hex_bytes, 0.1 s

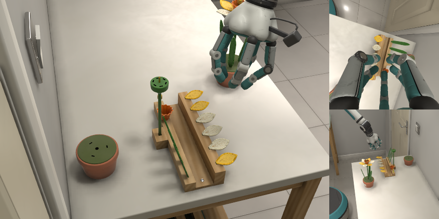R 136 490 628, -27 91 -31, -90 -13 41, 33, tips 0 -28 147, 21 -7 147, 13 19 147, -13 19 147, -21 -7 147. Base. Camera 704, 0 68 74, 100 0 0

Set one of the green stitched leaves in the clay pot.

8697E48088B08636DDD4B8007D37FF8147FE7F18067FF7F47FA7FE7F47EC7FE7F1800800800
